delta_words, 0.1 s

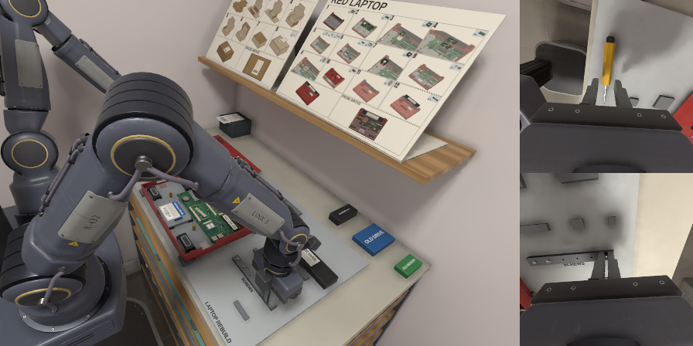R 84 592 379, 0 100 0, 59 0 -81, 5. L -383 564 869, 0 100 0, 72 0 69, 29. Base. Camera 620, 5 55 83, 100 -10 0

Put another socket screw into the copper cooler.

R up 11 close 5 L right 0 B500500500
